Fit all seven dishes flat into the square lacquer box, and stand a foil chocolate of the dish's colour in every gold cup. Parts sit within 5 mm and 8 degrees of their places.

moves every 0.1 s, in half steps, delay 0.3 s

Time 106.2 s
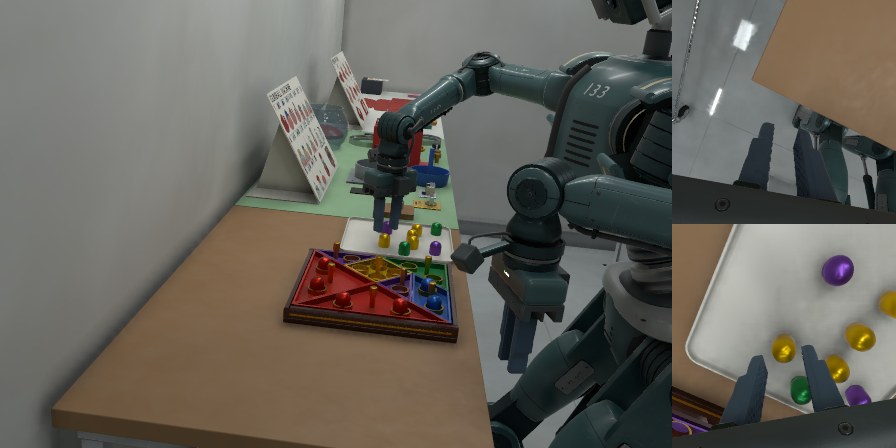C518 R532619598500600500579500561033e583538648 L559601432500600500487500599020e622546391

R500526498
R498518500500500502497
hold
R500502502500502500497
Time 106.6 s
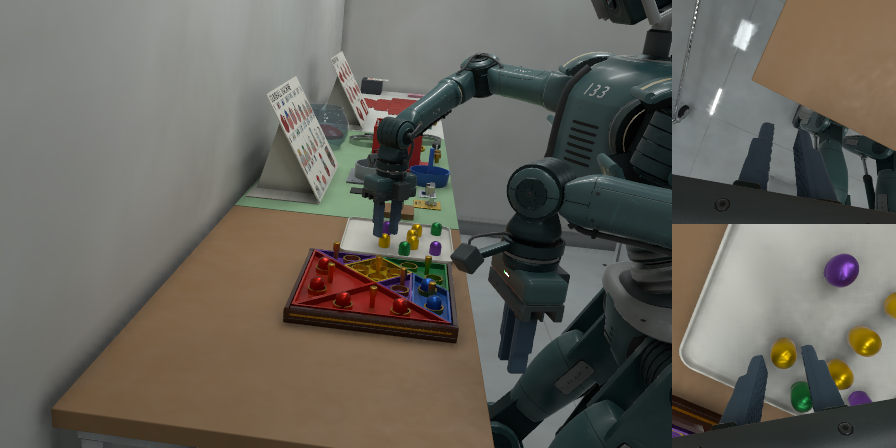C518 R532623598499600501579500561030e582539647 L559601432500600500487500599020e622547391

hold
R500500498500500500497
hold
R500500500
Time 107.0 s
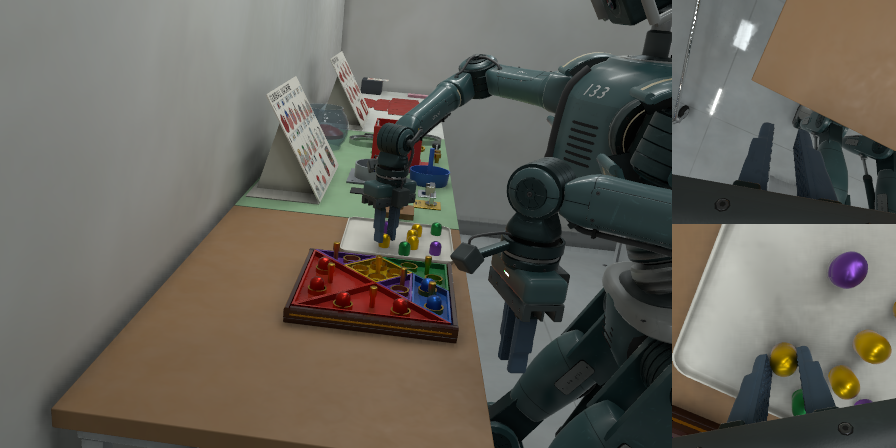C518 R532624598499600501580500560025e582540647 L559601432500600500487500599020e622547391

R500478500
R498442500
R499420485
R497418465
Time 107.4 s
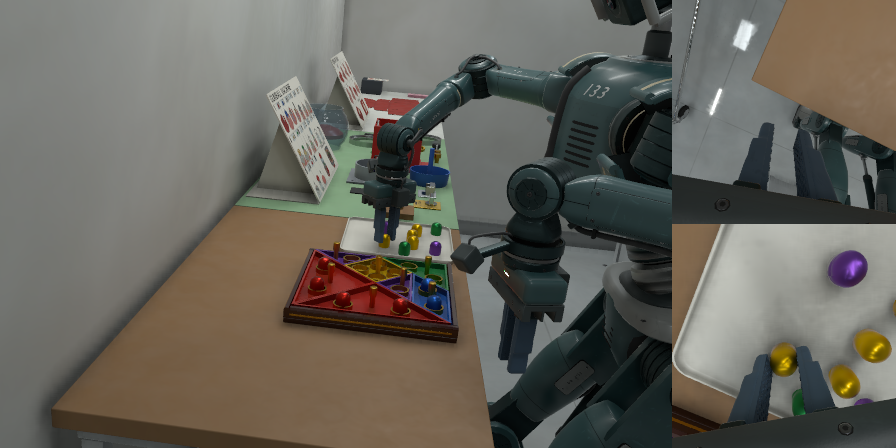C518 R532624598499600501580500561024e582539647 L559601432500600500487500599020e622547391

R493432442
R489456420e447474459
R488480408e437482449
R488494404e434490440
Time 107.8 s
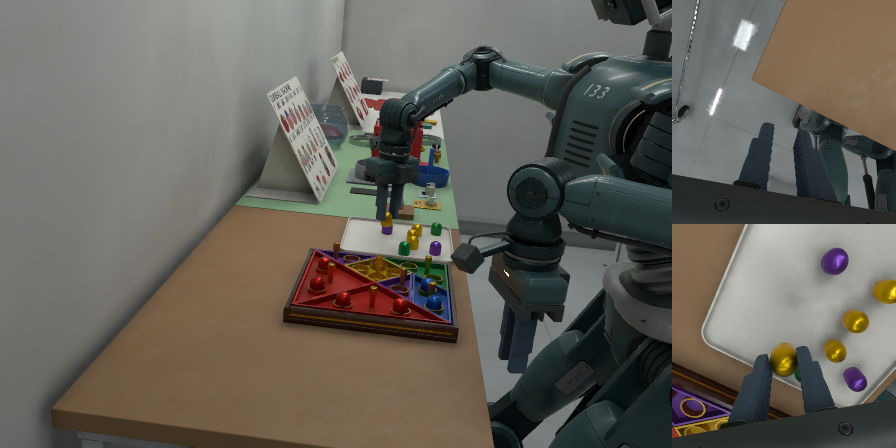C518 R532607593499600501580501560024e580533646 L559601432500600500487500599020e622547391

R488500404e437498437
R487500402e440498431
R487502402e445498428
R488504404
